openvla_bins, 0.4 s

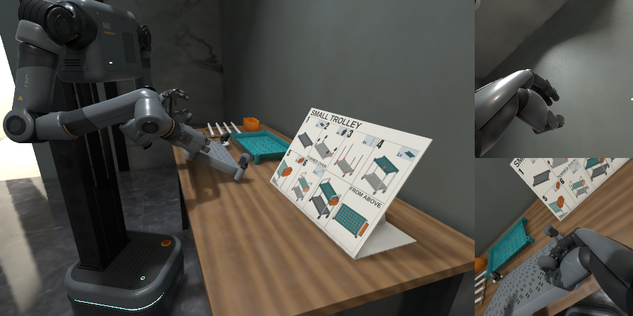R -130 -58 867, 0 5 100, 86 51 -3, 19, tips 16 28 123, 25 63 124, 6 64 124, -13 42 57. L -202 -206 996, 96 1 29, -11 94 33, 29, tips 17 -24 123, 26 -70 125, 6 -70 125, -13 -40 67. Base. Camera 413, 0 -94 -35

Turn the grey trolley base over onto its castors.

170 101 130 112 109 181 10 128 128 128 128 128 128 128 128 128 128 128 128 128 128 128 128 128 128 79 128 128 128 128 128 128 128 128 128 128 128 128 128 128 128
